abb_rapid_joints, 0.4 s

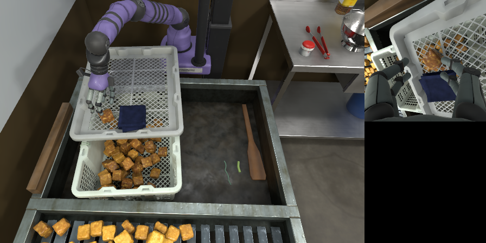R joints -48 56 56 43 131 -78 6, 345 649 963, 12 28 -95, -20 -93 -30, 65, tips 18 -41 147, 18 41 146, -18 42 146, -18 -41 147. Torso joints 402. Camera 25 1238 1687, 0 -58 -81, -100 -2 2
MoveAbsJ [-48.3,55.7,55.9,43.1,131.3,-78.2,5.8], vmax, fine, tool0;
g_MoveTo 65.4;
Set_thumb [18.4,-40.8,146.6];
Set_index [18.4,40.6,146.4];
Set_middle [-18.4,41.7,146.2];
Set_ring [-18.4,-41.3,146.7];
Set_torso [402.4];

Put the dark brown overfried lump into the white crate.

MoveAbsJ [-45.8,56.9,55.5,50.9,130.2,-71.7,9.2], vmax, fine, tool0;
g_MoveTo 35.4;
Set_thumb [18.4,-24.2,146.7];
Set_index [18.4,24.7,146.5];
Set_middle [-18.4,25.6,146.2];
Set_ring [-18.4,-25.7,146.7];
